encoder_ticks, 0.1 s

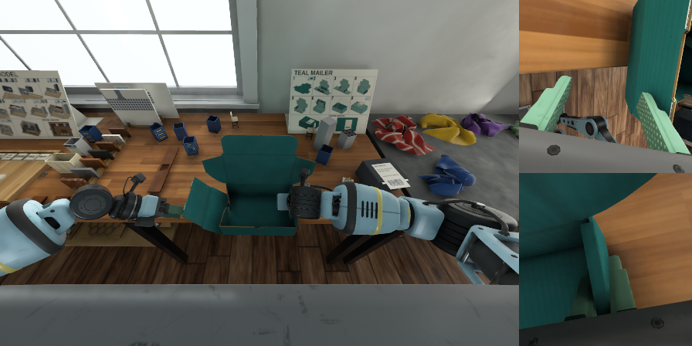R joints 78 33 -86 114 28 -84 84, 482 -109 825, 52 0 -85, -1 -100 0, 9. L joints 46 70 -46 119 94 -46 22, 411 238 872, 21 -66 -72, -19 -75 63, 70. Torso joints 451. Base. Head 0 50. Camera 164 0 1361, 64 0 -77, 0 -100 0
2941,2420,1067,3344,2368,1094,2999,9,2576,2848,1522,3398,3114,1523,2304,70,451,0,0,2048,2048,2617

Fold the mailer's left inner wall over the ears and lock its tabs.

2941,2419,1063,3343,2362,1093,2998,0,2613,2815,1521,3409,3077,1490,2365,88,450,0,0,2048,2048,2616
